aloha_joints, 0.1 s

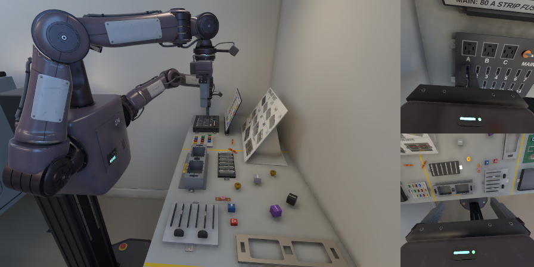R joints 166 -13 -139 70 -21 91 -159, 435 77 356, 0 0 -100, 0 -100 0, 110. L joints -55 126 -13 37 -43 67 86, 404 753 47, 0 1 -100, 0 -100 -1, 5. Torso joints 623. Base. Camera 480 -571 536, -9 90 -43, 100 9 -2
[-0.963, 2.206, -0.220, 0.654, -0.750, 1.163, 1.508, 0.04, 2.899, -0.225, -2.422, 1.230, -0.375, 1.583, -2.769, 1.00, 0.623, 0.000, 0.000, 0.000]

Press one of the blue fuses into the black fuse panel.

[-1.020, 2.193, -0.190, 0.633, -0.713, 1.170, 1.535, 0.00, 2.888, -0.239, -2.427, 1.208, -0.372, 1.591, -2.767, 1.00, 0.623, 0.000, 0.000, 0.000]
